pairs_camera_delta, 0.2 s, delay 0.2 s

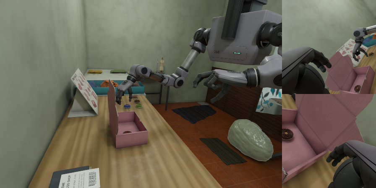R -107 47 977, -6 95 31, -75 17 -65, 72, tips 15 3 124, 24 90 125, 5 90 125, -11 40 66, -27 38 59. L 250 -7 580, -55 67 50, 70 70 -15, 72, tips 15 -3 124, 24 -90 125, 5 -90 125, -11 -40 66, -27 -38 59. Base. Camera 1256, 6 -95 -31

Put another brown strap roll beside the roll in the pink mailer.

R: position x=-40 y=-19 z=+92 rotation rx=-1.0 ry=+16.1 rz=+5.6 grip=-1 thumb thumb_x=+0 thumb_y=+0 thumb_z=+0 index index_x=+0 index_y=+0 index_z=+0 middle middle_x=+0 middle_y=+0 middle_z=+0 ring ring_x=+0 ring_y=+0 ring_z=+0 little little_x=-1 little_y=+0 little_z=+0 | L: position x=+0 y=+0 z=+0 grip=+1 thumb thumb_x=+0 thumb_y=+0 thumb_z=+0 index index_x=+0 index_y=+0 index_z=+0 middle middle_x=+0 middle_y=+0 middle_z=+0 ring ring_x=+0 ring_y=+0 ring_z=+1 little little_x=+0 little_y=+0 little_z=+0
